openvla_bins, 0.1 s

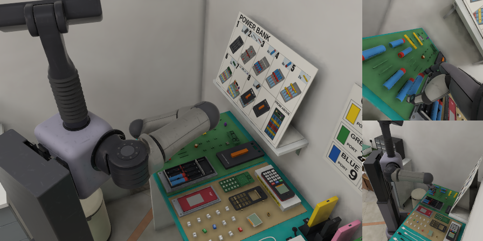R -68 126 1339, 0 74 67, 91 -27 31, 40, tips 13 3 105, 13 75 106, 5 37 56, -8 34 50. Base. Camera 1052, 0 -74 -67

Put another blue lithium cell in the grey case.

136 138 119 128 128 128 80 128 128 128 128 128 128 128 128 128 128 128 128 128 128 128
